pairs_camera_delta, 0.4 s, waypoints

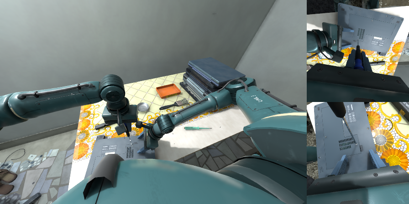R -69 219 539, -57 61 54, -10 -71 70, 66. L -112 111 432, 0 71 71, -100 4 -4, 17. Base. Head -20 45. Camera 574, 0 -71 -71

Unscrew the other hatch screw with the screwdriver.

R: position x=+0 y=+2 z=+2 rotation rx=+0.3 ry=+0.1 rz=-0.1 grip=+1 | L: position x=-3 y=+3 z=+1 rotation rx=+0.0 ry=-41.0 rz=-40.8 grip=-17 | base forward=+0 left=+0 turn_left=+0.0
